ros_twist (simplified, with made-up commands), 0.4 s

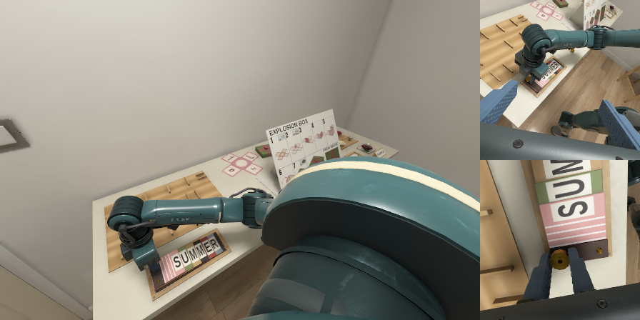R 436 -126 36, 0 0 -100, -96 29 0, 24. L 345 49 337, 4 -79 -61, -98 -15 14, 110. Base. Camera 83 -70 570, 50 -65 -57, -79 -61 0

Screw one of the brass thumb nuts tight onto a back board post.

right_twist: {linear: {x: 0.000, y: 0.000, z: 0.000}, angular: {x: 0.00, y: 0.00, z: 0.00}}
right_gripper: {position: 0.034}
left_twist: {linear: {x: 0.000, y: 0.000, z: 0.000}, angular: {x: 0.00, y: 0.00, z: 0.00}}
left_gripper: {position: 0.110}
cmd_vel: {linear: {x: 0.000, y: 0.000}, angular: {z: 0.000}}
